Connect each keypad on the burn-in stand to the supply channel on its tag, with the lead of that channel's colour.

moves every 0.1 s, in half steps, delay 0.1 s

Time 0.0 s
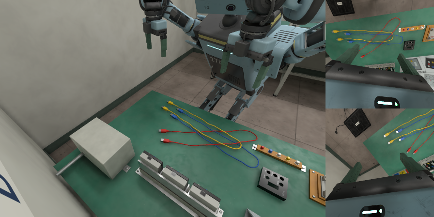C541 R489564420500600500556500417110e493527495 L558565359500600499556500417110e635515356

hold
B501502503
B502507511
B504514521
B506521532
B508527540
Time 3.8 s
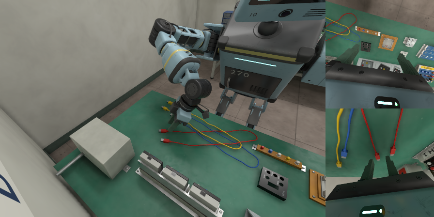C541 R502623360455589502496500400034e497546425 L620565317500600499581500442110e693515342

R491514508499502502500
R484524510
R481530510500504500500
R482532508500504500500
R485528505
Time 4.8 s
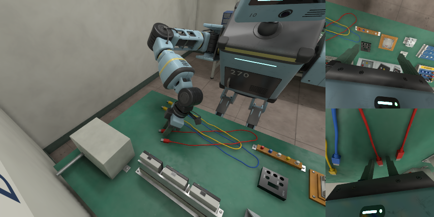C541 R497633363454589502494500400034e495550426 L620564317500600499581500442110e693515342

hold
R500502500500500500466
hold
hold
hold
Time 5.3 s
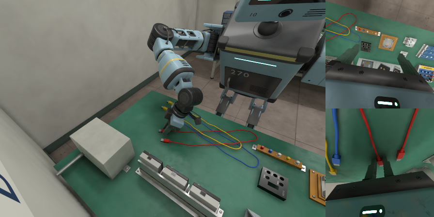C541 R497633363454589503494500400015e495551426 L620564317500600499581500442110e693515342

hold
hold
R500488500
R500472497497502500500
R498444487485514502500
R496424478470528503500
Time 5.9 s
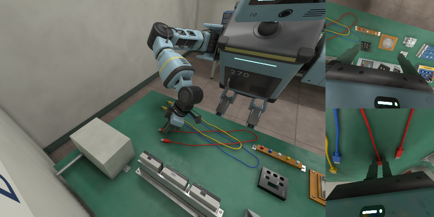C541 R496631362454589502493499400014e494549426 L620565317500600499581500442110e693515342

R494422468460536503500
R495430461455540503500
R493440457452542500500
R493444454450542499500
R491452455450540496500e505486504
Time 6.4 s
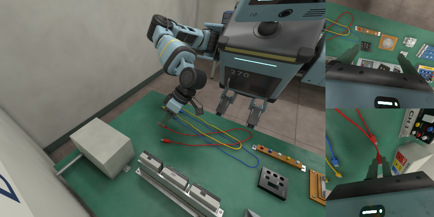C541 R495611353451586486462464415014e495543430 L620565317500600499581500442110e693515342

R493456454450538493500
R493458454450538490500
R494462452447538488500
R491468452448538486500
R491470452448536484500
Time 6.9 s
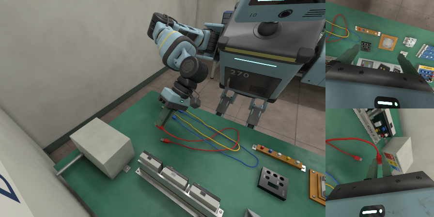C541 R493599341448578465433437460014e495541431 L620564317500600499581500442110e693515342

R493472451448534481500
R491476452446532479500
R493478451446530477500
R491484452447530475500
R490488451447530472500e497526492
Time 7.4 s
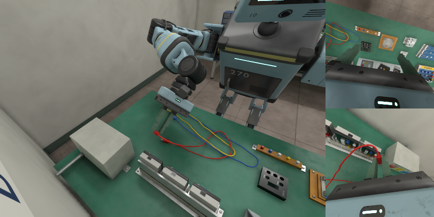C541 R491592326448565445416449519014e494548428 L620564317500600499581500442110e693515342

R490494451447526469500e498528487
R490502454450524469500
R492510458454520470500
R492520466463516475500
R493524475472510483500
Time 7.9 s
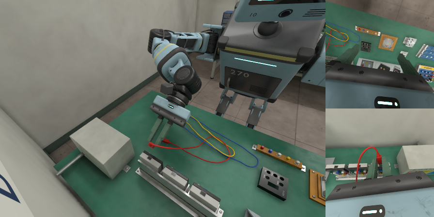C541 R488592315449552431416486552014e493556426 L620565317500600499581500442110e693515342

R495520485484504491500
R495512493
R498506499
hold
hold
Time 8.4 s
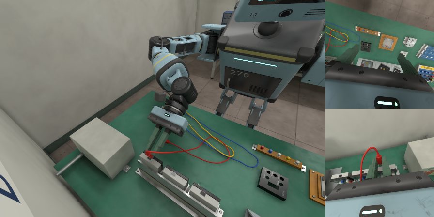C541 R487596311450547427418500557014e493562425 L620565317500600499581500442110e693515342

hold
hold
R506494508501502498500
R514494520507502495500
R527504539520500486500
R540520557535500475500e497470516 Le502500501
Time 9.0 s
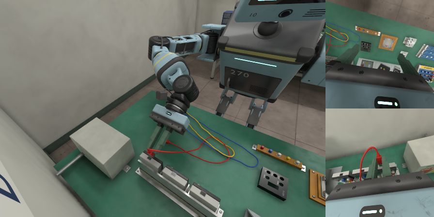C541 R489595313450549429418500557014e492561426 L620565317500600499581500442110e693515342

R547534565546500469500e502470507
R547546565549498466500
R545552561549498466500
R542556561549500466500
R542558558547500467500
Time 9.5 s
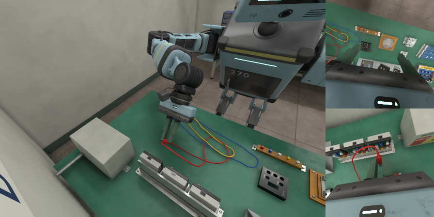C541 R500605329469584455418500557014e492557427 L620565317500600499581500442110e693515342

R540560557547500467500
R537562554547500467500
R536562550546500469500
R531560543541500472500
R525556535534500477500
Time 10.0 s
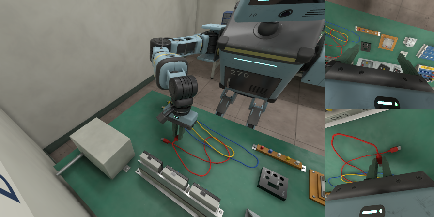C541 R511623346501600501418500557014e495566420 L620565317500600499581500442110e693515342

R517546523526500483500
R509534514516500488500
R503520505507500495500
R500512503501500498520
R500506500500500500500
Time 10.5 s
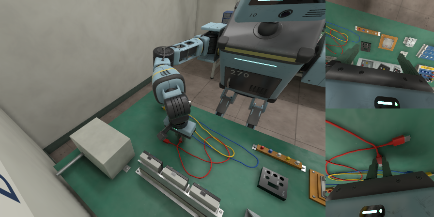C541 R515632350512598518418500557014e497571417 L620565317500600499581500442110e693515342

hold
hold
R500496500
R500484500
R498472499504500498500
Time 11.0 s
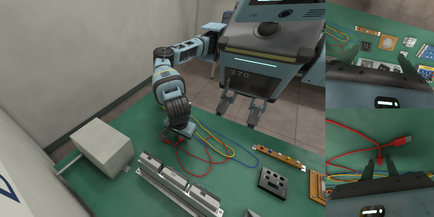C541 R515632350512598518418500557034e497571417 L620565317500600499581500442110e693515342

R494468492514500491500
R489468485523500483500
R487474481523500483500
R489482482520500486500
R491490486514500491500
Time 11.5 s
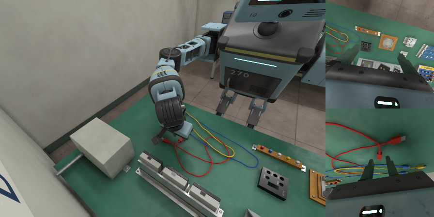C541 R513625348522593531418500557034e506570408 L620565317500600499581500442110e693515342

R495494490507500495500
hold
R497500500502500501500
hold
hold
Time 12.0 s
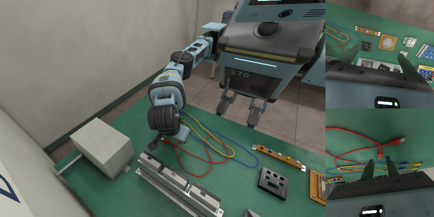C541 R511623346526589537418500557034e516571400 L620564317500600499581500442110e693515342

R500502500
R500508503500506500500
R501514508500512500500
R502522513500522500500
R505528512498530499500
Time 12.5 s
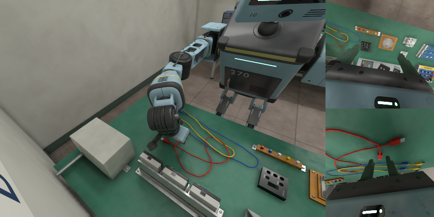C541 R511625347528589536422500562034e511572404 L620565317500600499581500442110e693515342

R508530512498524499500
R509528511500516500500
R508522507
R506516505
R502510504
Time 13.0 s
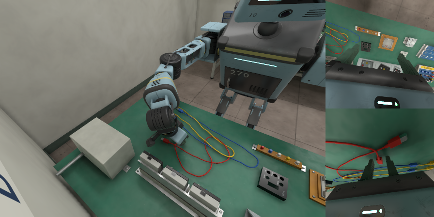C541 R513632349533589530433500574034e505576409 L620565317500600499581500442110e693515342

hold
R500502500
R501502498500500500466
R500500500
hold
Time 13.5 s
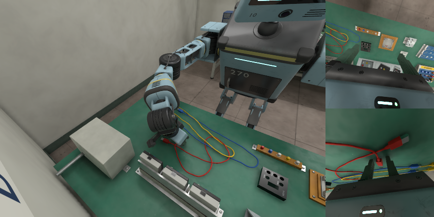C541 R514633350533589530433500574028e504576410 L620565317500600499581500442110e693515342

hold
hold
hold
R506496505
R515492513
R526494522
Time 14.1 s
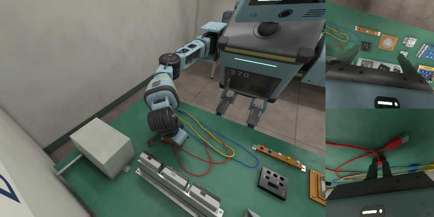C541 R514633351533589530433500574014e503576411 L620565317500600499581500442110e693515342

R535496530e472492529
R539498534e472492532
R536496535501500498500
R521486521
R506470505497500500500
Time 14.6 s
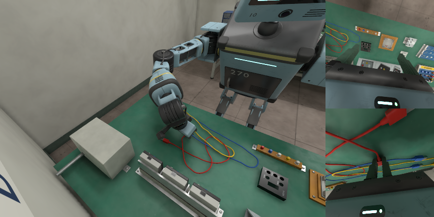C541 R523632358533589530433500574014e497575418 L620565317500600499581500442110e693515342

R491444486488498508500
R479422476477498517500
R466414462466496523500
R459418453459494528500
R454430446457494531500
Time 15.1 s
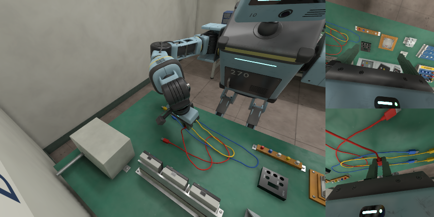C541 R519616354523596516431505572014e494565422 L620565317500600499581500442110e693515342

R451438441454494534500
R447444440454494537500
R445450438453494538500
R445456438454494540500e494478519
R445462438457496540500e495482517
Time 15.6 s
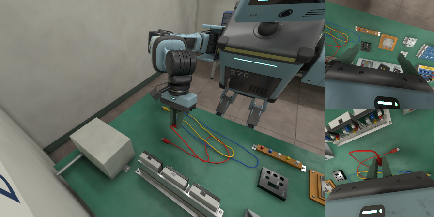C541 R506599338491596474424510565014e493555427 L620565317500600499581500442110e693515342

R445468438456496541500
R445476438456496541500
R447490440459496541500
R451504444463498539500
R462518456469500532500
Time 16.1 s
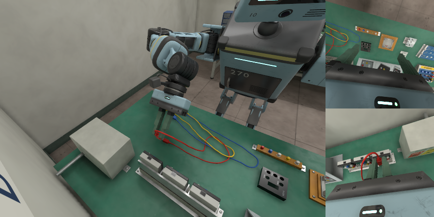C541 R491591321461569439418505558014e491554429 L620565317500600499581500442110e693515342

R474528469479500521500
R485526484489500512500
R494516492
R500506497
hold
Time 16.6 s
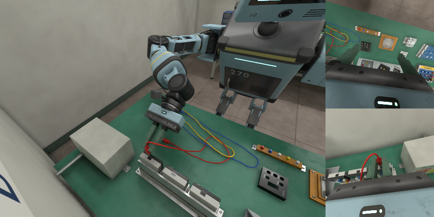C541 R485596314451550429418500557014e491561427 L620565317500600499581500442110e693515342

hold
hold
hold
R498510499
R500518497501502498500
R500518497
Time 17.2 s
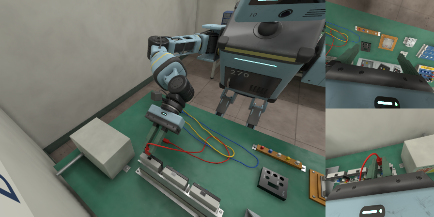C541 R485598314451550429418500557014e491562427 L620564317500600499581500442110e693515342

R500514500500502500500
R500512500
R500512500e501498498
R500512500
R500512500
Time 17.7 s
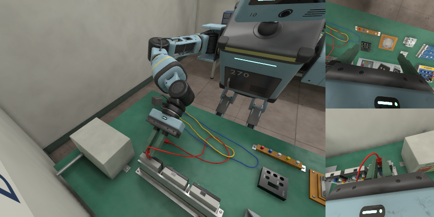C541 R485601313450550429419500558014e492563426 L620564317500600499581500442110e693515342

hold
hold
hold
R500514500
R500522500
R500530500
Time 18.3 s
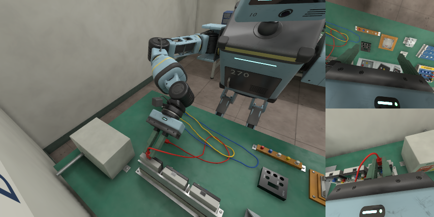C541 R485602313450550429419500558014e492564426 L620564317500600499581500442110e693515342

R500534500
R498534499
hold
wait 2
R498532499
R498536499
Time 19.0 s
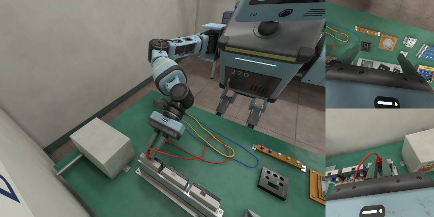C541 R485604314449548429419500558014e492565426 L620564318500600499581500442110e693515342

hold
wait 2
R498524499
R498512499
R498504499
R500498500
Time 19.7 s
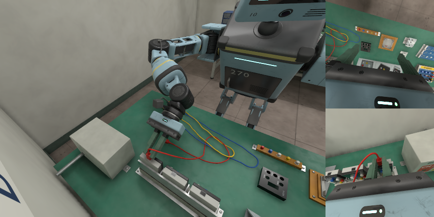C541 R485604313449549429419500558014e491565426 L620565317500600499581500442110e693515342

hold
hold
hold
hold
R500498500500500500520
hold
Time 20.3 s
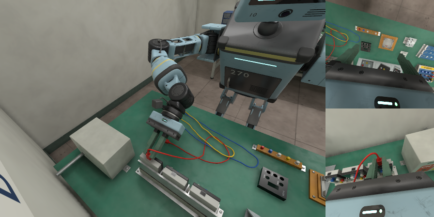C541 R485604313450550430419500558014e492565426 L620564317500600499581500442110e693515342

hold
hold
R503496505
R509486514
R517478529512496505500e495468514
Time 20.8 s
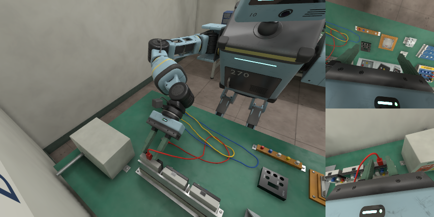C541 R485603314450550430419500558034e491565426 L620565317500600499581500442110e693515342

R530474545531488514500
R533474550545482521500
R530488548552478522500
R524498540554476521500
R521504537554474518500
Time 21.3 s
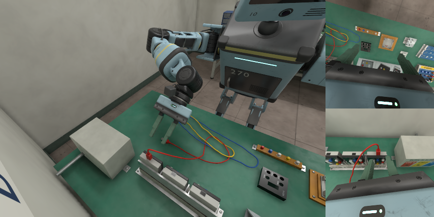C541 R492597325450562440414473544034e492553429 L620564317500600499581500442110e693515342

R518508534552472516500
R518512531552470514500
R516514530553468512500
R515518529553466509500e517484483
R513520528550466507500e517486483
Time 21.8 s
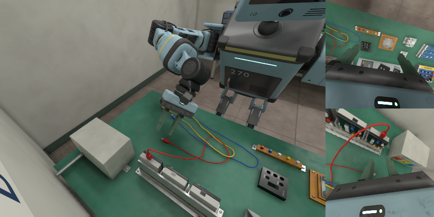C541 R497600335453581465415448494034e496545426 L620565317500600499581500442110e693515342

R510522528550464504500
R510524528550462501500
R510528525549462498500
R509534524548462494500
R506538524546460493500
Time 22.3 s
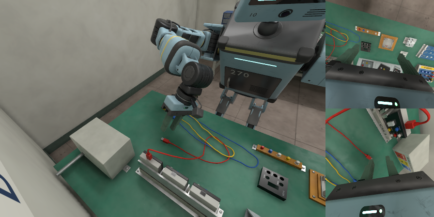C541 R500606342459590487425459448034e499545422 L620564317500600499581500442110e693515342

R503540524545460491500
R501544523542462489500
R500548518535468488500
R495546514526474488500
R495534509517484493500
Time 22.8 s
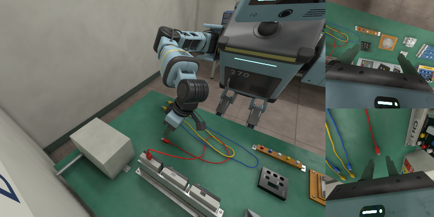C541 R501617348468594511448492415034e501552416 L620565317500600499581500442110e693515342

R496522505
R499510502
R499504502
hold
hold
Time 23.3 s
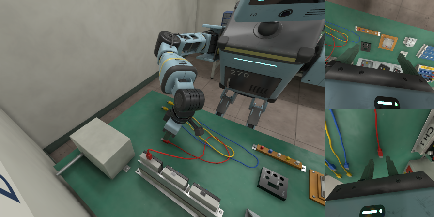C541 R500623349470594516454500411034e502555415 L620564317500600499581500442110e693515342

hold
R500512497500502500500
R501524496500504500500
R498536496500506500500
R494540498499508502500
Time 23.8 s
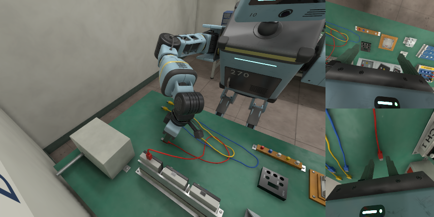C541 R500626349470594517452500412034e502557414 L620565317500600499581500442110e693515342

R494536500
R496526502
R496516502
R497508500
hold
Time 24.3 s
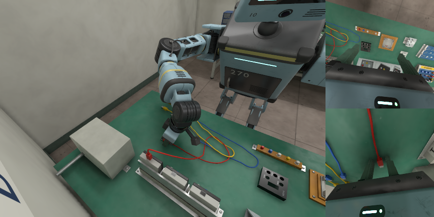C541 R499634349470594517450500414034e502562413 L620565317500600499581500442110e693515342

R500502500498500499466
hold
R498500499500500500500
hold
hold
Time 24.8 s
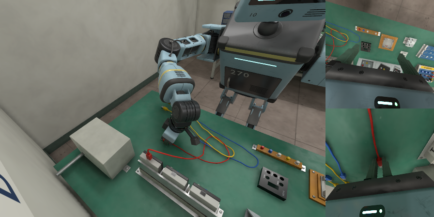C541 R499634349471594517450500414014e502562413 L620565317500600499581500442110e693515342

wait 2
R500488500
R499472502500498500500
R490446505500480494500
R481430510499460492500e477456538
R471436512499446492500e472460547
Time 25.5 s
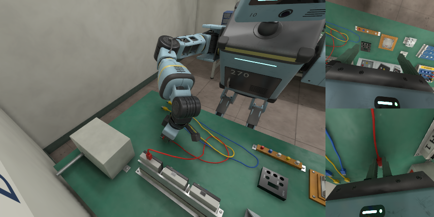C541 R498628349471594515455500411014e500558415 L620565317500600499581500442110e693515342

R467456513499438492500e469474550
R461476514499436492500
R458486511498436493500
R458496508497434497500
R456504504497434500500
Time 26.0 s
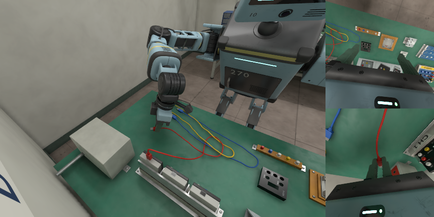C541 R488617352475597498510501400014e492552429 L620565317500600499581500442110e693515342

R453512502497434503500
R452518497496434505500
R450526488495436506500
R449528479496442507500
R456528474496456507500
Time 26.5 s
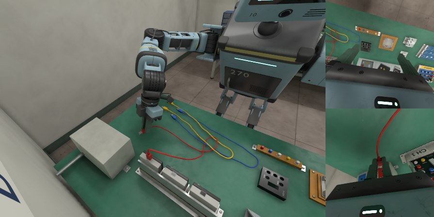C541 R475620352479596480566498425014e486558440 L620564317500600499581500442110e693515342

R466524472496470505500
R477516477497484503500
R489508485
hold
hold
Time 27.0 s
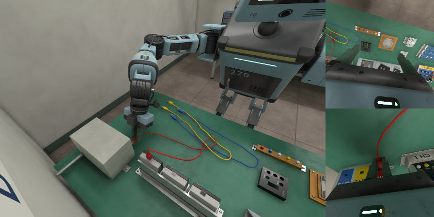C541 R467626346481594473582500443014e486563437 L620565317500600499581500442110e693515342

hold
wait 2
R497502503
R493502508
R489502509499500502500
R488502511
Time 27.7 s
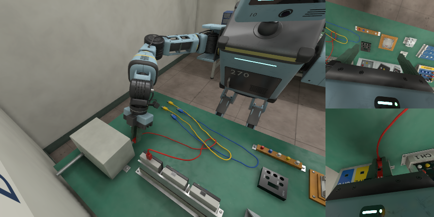C541 R467626346481594473582500443014e486563438 L620565317500600499581500442110e693515342

R492502509
R496500505e499494504
Re501490498
hold
hold
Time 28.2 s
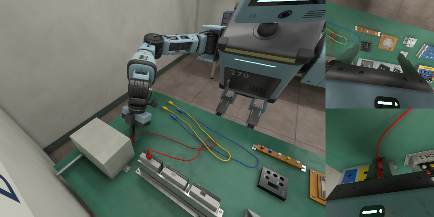C541 R465626348481594472582500443014e485563440 L620565317500600499581500442110e693516342

hold
hold
hold
R497500497
R494502492501500498500
R492502488
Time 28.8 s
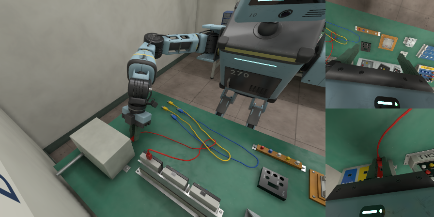C541 R465626348481594472582500443014e485562439 L620565317500600499581500442110e693515342

R492500488
R492500491
R494500492
R495500490
R492500491
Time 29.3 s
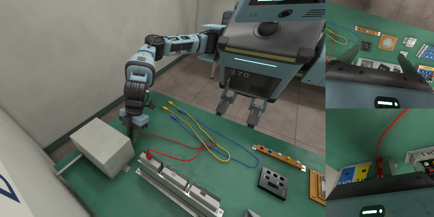C541 R463626345481594473582500443014e487563436 L620564317500600499581500442110e693515342

R494502492499500502500
hold
hold
R494502492
R491500486
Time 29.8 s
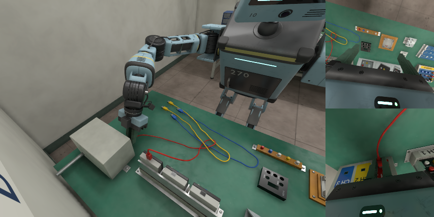C541 R462626344481594473582500443014e487564434 L620564317500600499581500442110e693515342

R486500482
R486502480
R487502481
R489502485
hold
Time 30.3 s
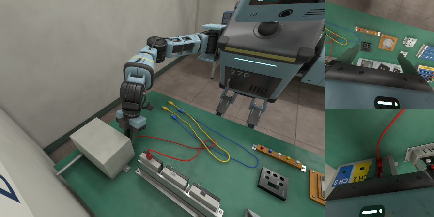C541 R461626343482595474582500443014e489565431 L620564318500600499581500442110e693515342

hold
R488502484
R486502480
hold
hold
hold
